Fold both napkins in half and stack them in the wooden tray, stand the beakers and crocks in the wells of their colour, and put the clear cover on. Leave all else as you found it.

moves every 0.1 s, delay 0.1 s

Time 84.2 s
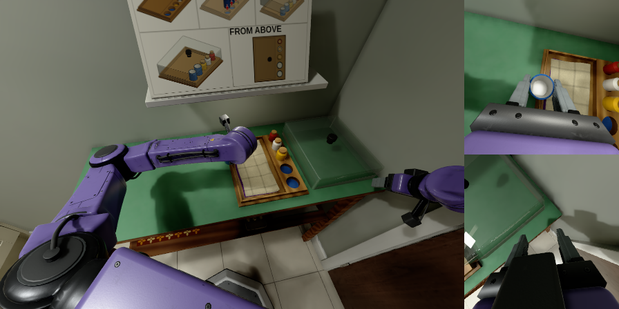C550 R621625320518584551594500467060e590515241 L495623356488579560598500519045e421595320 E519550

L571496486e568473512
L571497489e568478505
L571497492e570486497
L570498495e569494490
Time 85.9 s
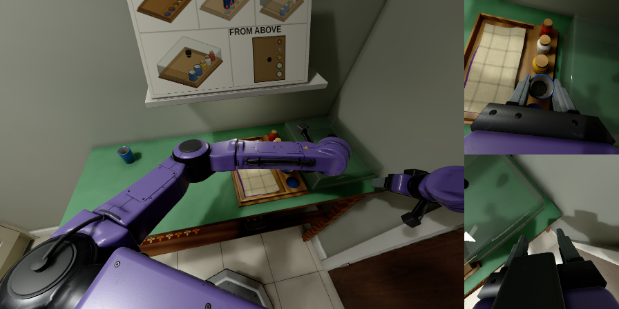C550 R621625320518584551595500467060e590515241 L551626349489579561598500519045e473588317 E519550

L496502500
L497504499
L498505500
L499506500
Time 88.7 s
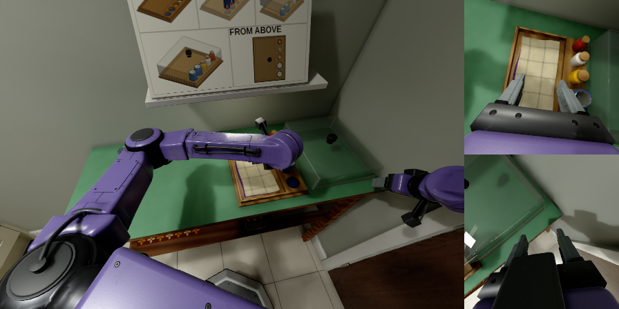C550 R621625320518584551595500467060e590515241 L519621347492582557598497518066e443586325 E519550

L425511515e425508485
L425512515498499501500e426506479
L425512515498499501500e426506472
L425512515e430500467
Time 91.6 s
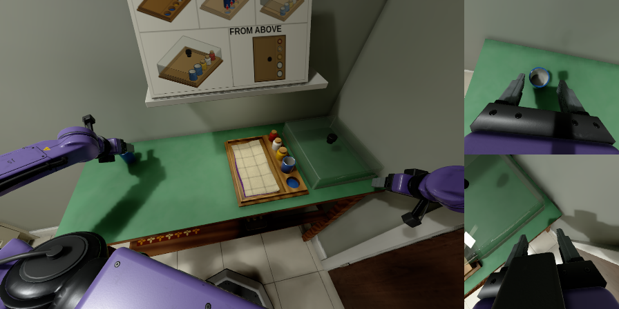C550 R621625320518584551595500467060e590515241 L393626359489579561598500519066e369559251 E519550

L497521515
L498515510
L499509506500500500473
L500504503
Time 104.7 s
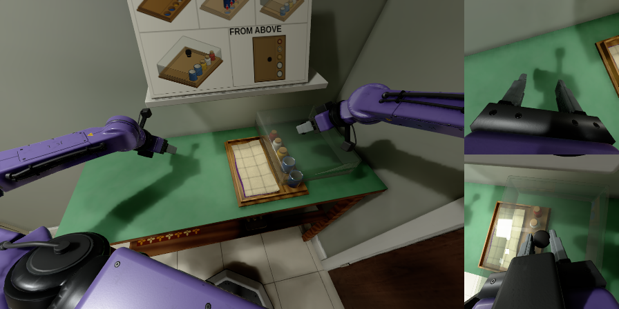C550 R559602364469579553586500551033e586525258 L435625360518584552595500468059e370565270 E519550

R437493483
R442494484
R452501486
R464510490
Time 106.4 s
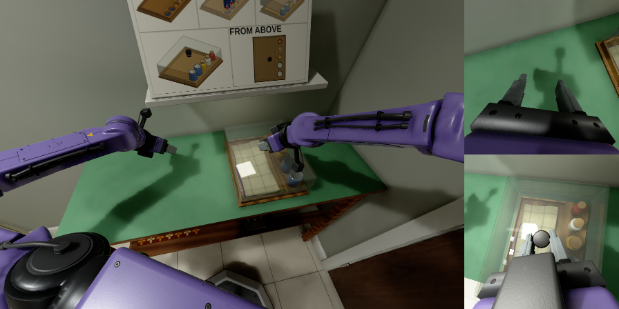C550 R527615356468579553586500552033e568522263 L435625360518584552595500468059e370565270 E519550

R502504499
R501505499
R500505499
R500505499
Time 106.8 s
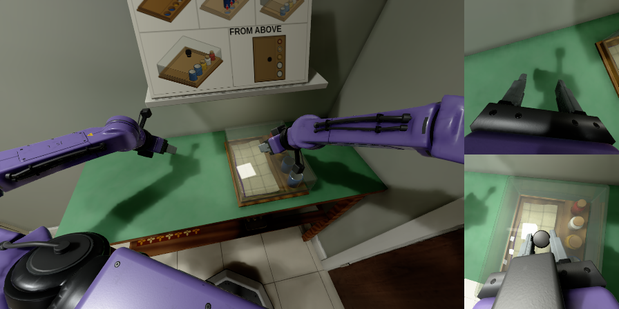C550 R527616355468579553586500552033e569522264 L435625360518584552595500468059e370565270 E519550

R500505499
R500505499
R500505500
R500505500
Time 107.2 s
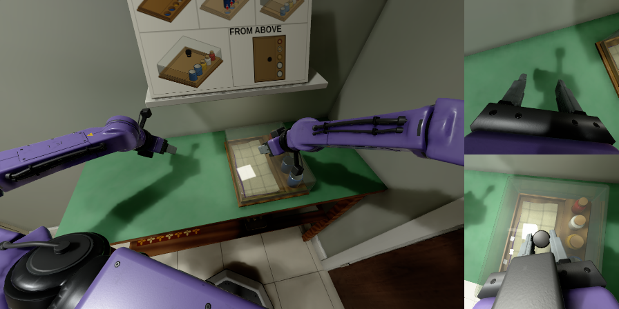C550 R527618355468579553586500552033e569523265 L435625360518584552595500468059e370565270 E519550

R500505500
R500505499
R500504499
hold
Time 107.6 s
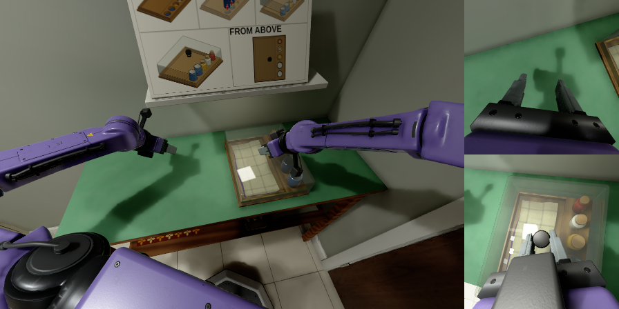C550 R527620355468579553586500552033e569524266 L435625360518584552595500468059e370565270 E519550

hold
hold
R500503499500501500522
R501501498
R503494494
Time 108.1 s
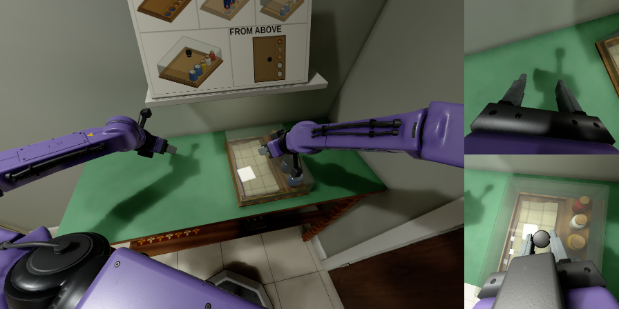C550 R527621356468579553586500552034e569525266 L436625360518584552595500468059e370565271 E519550

R507484489
R513473482
R519465477
R524462476
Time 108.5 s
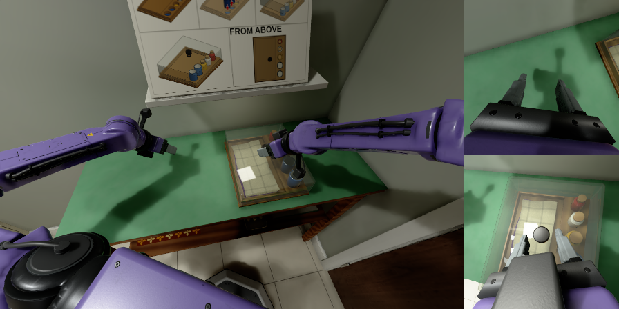C550 R529617353469578553586500551055e571521262 L436625360518584552595500468059e371565270 E519550

R526463477
R524468481499499500500
R520475485
R513484491
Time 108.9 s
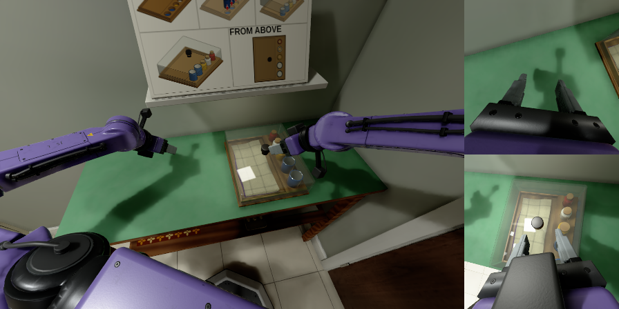C550 R536607346469578554586500551055e577514251 L436625360518584552595500468059e370565271 E519550

hold
hold
hold
hold
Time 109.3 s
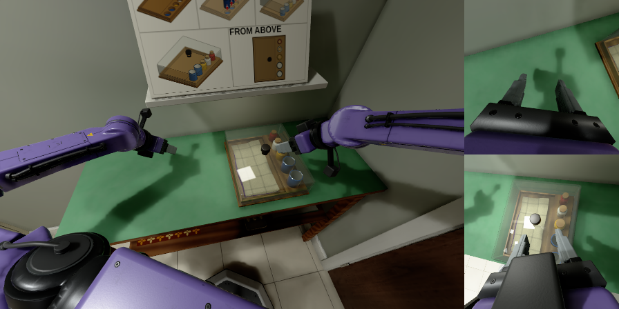C550 R540601343468579553586500552055e580513247 L435625360518584552595500468059e370565271 E519550

hold
hold
hold
hold
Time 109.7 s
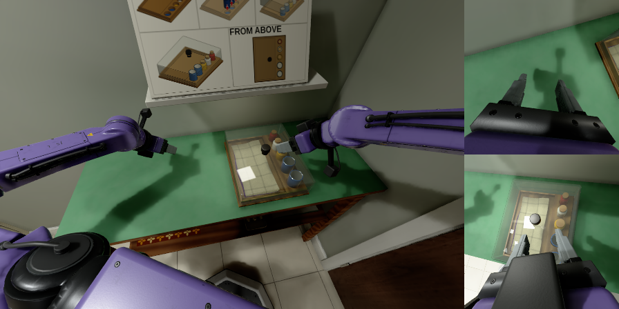C550 R540601343468579553586500552055e580513247 L435625360518584552595500468059e370565271 E519550

hold
hold
hold
hold
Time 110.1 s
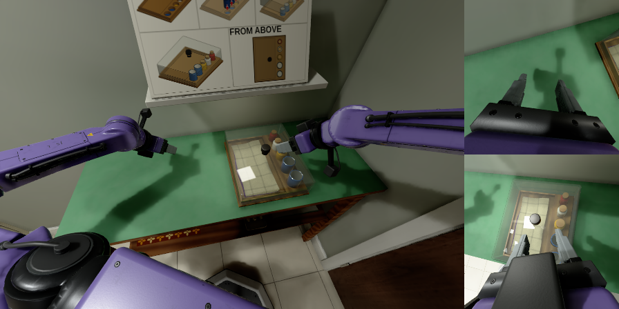C550 R540601343468579553586500552055e580513247 L435625360518584552595500468059e370565271 E519550

done
